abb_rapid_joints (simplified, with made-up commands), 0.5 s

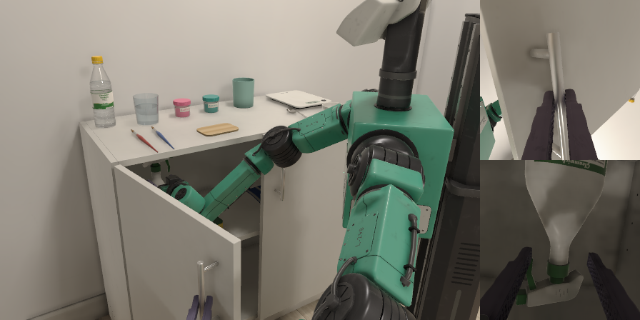R joints 65 11 -117 41 7 -78 128, 680 -258 191, 69 -71 -14, 72 69 0, 66. L joints 13 77 -64 78 2 84 39, 365 251 210, 18 -98 0, 98 18 0, 12. Torso joints 501. Camera 155 809 742, 22 -90 -38, -97 -24 0
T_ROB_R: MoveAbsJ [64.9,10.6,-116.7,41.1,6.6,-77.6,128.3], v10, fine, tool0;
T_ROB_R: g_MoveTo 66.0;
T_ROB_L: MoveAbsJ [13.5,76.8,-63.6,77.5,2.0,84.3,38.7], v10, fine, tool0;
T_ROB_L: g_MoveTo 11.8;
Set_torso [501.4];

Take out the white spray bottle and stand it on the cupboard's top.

T_ROB_R: MoveAbsJ [64.0,8.1,-128.0,22.6,11.9,-54.2,131.6], v150, fine, tool0;
T_ROB_L: MoveAbsJ [13.3,76.8,-63.7,77.0,2.2,84.9,38.5], v10, fine, tool0;
T_ROB_L: g_MoveTo 0.0;
